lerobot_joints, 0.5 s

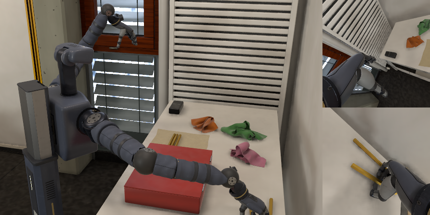R joints 112 92 -128 61 -96 40 -158, 406 -795 796, 0 0 -100, 70 -72 0, 14, tips 17 26 106, 18 68 107, 6 43 74, -10 40 66, -21 39 60. L joints 117 38 -55 72 73 -115 28, 542 281 1271, 0 0 -100, -100 0 0, 96, tips 15 12 123, 21 -106 124, 4 -106 125, -13 -107 122, -28 -104 102. Torso joints 575. Base. Camera -597 -1512 1747, 57 73 -38, 79 -61 0
{"right_j1.pos": 112.4, "right_j2.pos": 92.3, "right_j3.pos": -128.4, "right_j4.pos": 61.2, "right_j5.pos": -96.2, "right_j6.pos": 40.1, "right_j7.pos": -158.5, "right_grip.pos": 15, "right_thumb_x.pos": 17.3, "right_thumb_y.pos": 26.4, "right_thumb_z.pos": 106.4, "right_index_x.pos": 17.6, "right_index_y.pos": 67.5, "right_index_z.pos": 107.4, "right_middle_x.pos": 6.4, "right_middle_y.pos": 43.5, "right_middle_z.pos": 74.0, "right_ring_x.pos": -9.9, "right_ring_y.pos": 40.0, "right_ring_z.pos": 65.9, "right_little_x.pos": -21.0, "right_little_y.pos": 38.8, "right_little_z.pos": 59.8, "left_j1.pos": 117.4, "left_j2.pos": 37.6, "left_j3.pos": -55.0, "left_j4.pos": 72.0, "left_j5.pos": 72.6, "left_j6.pos": -114.8, "left_j7.pos": 28.3, "left_grip.pos": 100, "left_thumb_x.pos": 15.0, "left_thumb_y.pos": 12.0, "left_thumb_z.pos": 123.1, "left_index_x.pos": 21.1, "left_index_y.pos": -105.7, "left_index_z.pos": 124.2, "left_middle_x.pos": 4.0, "left_middle_y.pos": -106.2, "left_middle_z.pos": 125.3, "left_ring_x.pos": -12.6, "left_ring_y.pos": -106.9, "left_ring_z.pos": 121.5, "left_little_x.pos": -28.2, "left_little_y.pos": -104.4, "left_little_z.pos": 102.2, "t1.pos": 575.4, "forward.pos": 0.0, "left.pos": 0.0, "turn_left.pos": 0.0}

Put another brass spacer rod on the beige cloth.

{"right_j1.pos": 112.3, "right_j2.pos": 92.2, "right_j3.pos": -128.6, "right_j4.pos": 61.0, "right_j5.pos": -95.9, "right_j6.pos": 39.9, "right_j7.pos": -158.6, "right_grip.pos": 10, "right_thumb_x.pos": 17.3, "right_thumb_y.pos": 27.4, "right_thumb_z.pos": 106.5, "right_index_x.pos": 18.3, "right_index_y.pos": 58.5, "right_index_z.pos": 107.9, "right_middle_x.pos": 6.3, "right_middle_y.pos": 43.5, "right_middle_z.pos": 74.1, "right_ring_x.pos": -9.9, "right_ring_y.pos": 40.0, "right_ring_z.pos": 65.8, "right_little_x.pos": -20.8, "right_little_y.pos": 38.7, "right_little_z.pos": 59.8, "left_j1.pos": 117.4, "left_j2.pos": 37.5, "left_j3.pos": -55.1, "left_j4.pos": 71.9, "left_j5.pos": 72.6, "left_j6.pos": -114.8, "left_j7.pos": 28.3, "left_grip.pos": 100, "left_thumb_x.pos": 15.0, "left_thumb_y.pos": 12.0, "left_thumb_z.pos": 123.1, "left_index_x.pos": 21.1, "left_index_y.pos": -105.7, "left_index_z.pos": 124.2, "left_middle_x.pos": 4.0, "left_middle_y.pos": -106.2, "left_middle_z.pos": 125.3, "left_ring_x.pos": -12.6, "left_ring_y.pos": -106.9, "left_ring_z.pos": 121.5, "left_little_x.pos": -28.2, "left_little_y.pos": -104.4, "left_little_z.pos": 102.2, "t1.pos": 575.3, "forward.pos": 0.0, "left.pos": 0.0, "turn_left.pos": 0.0}
